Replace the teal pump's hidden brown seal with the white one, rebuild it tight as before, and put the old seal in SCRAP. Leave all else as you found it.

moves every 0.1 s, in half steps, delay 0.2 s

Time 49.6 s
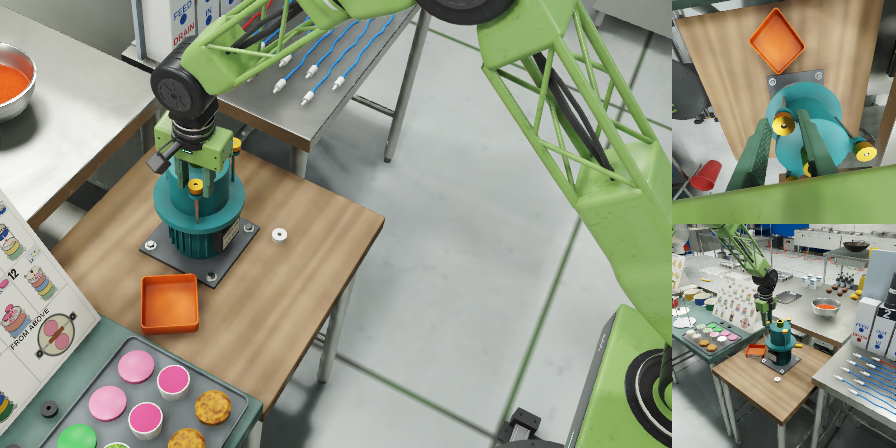C551 R469742451500600500411500546034e545598419

R500500500500580500500
R500500500500580500500
R500500500500580500500
R500500500500578500500
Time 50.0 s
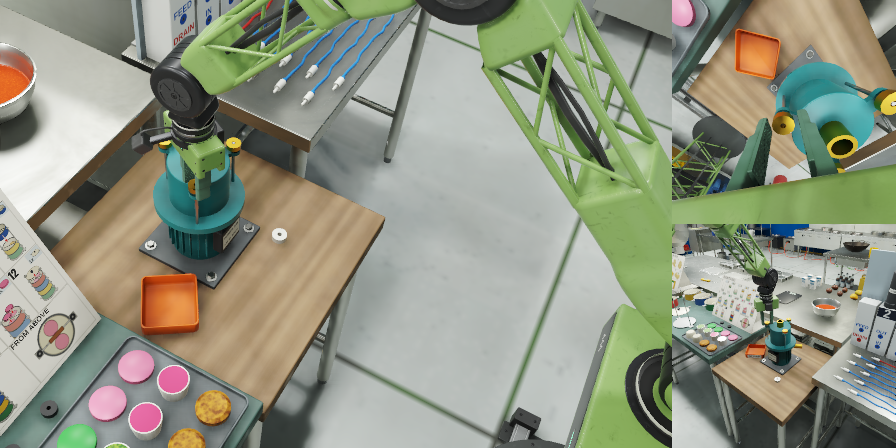C551 R469742451500600500454500589034e545598420

R500500500500568500500
R500500500500540500500
hold
hold
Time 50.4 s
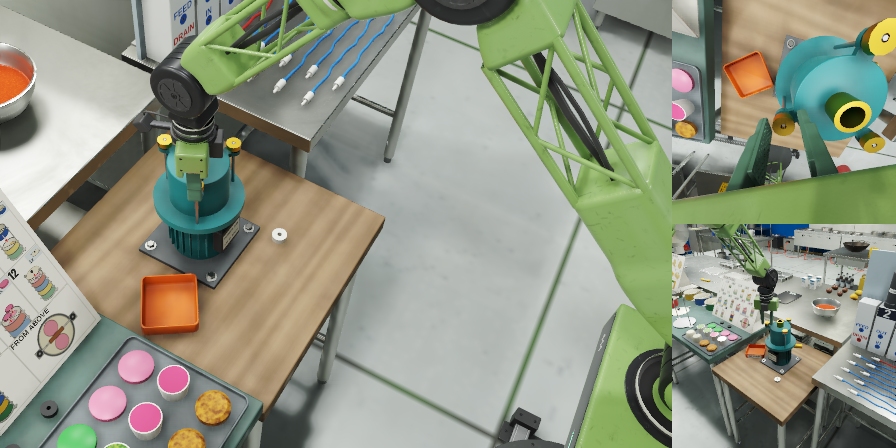C551 R469742451500600500500500600034e545598420

R500502500501498499466
R500500500
R499500499500500500500
hold
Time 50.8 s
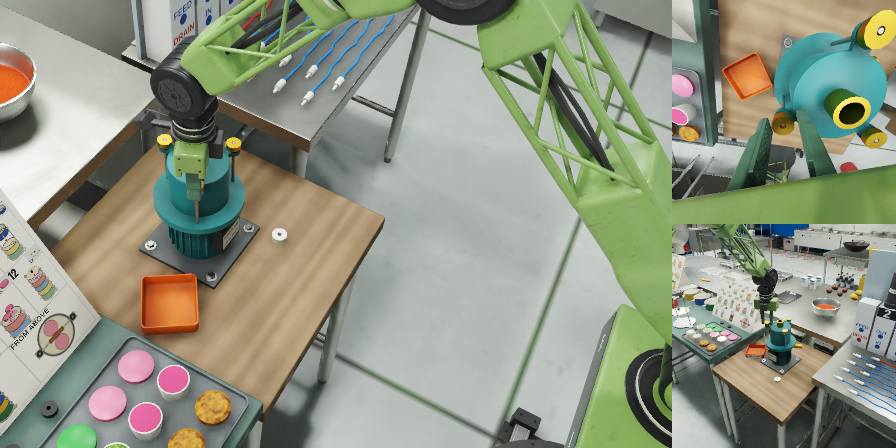C551 R469742451501600500500500600024e545598419

hold
hold
R500498500500490500500
R500498500500460500500
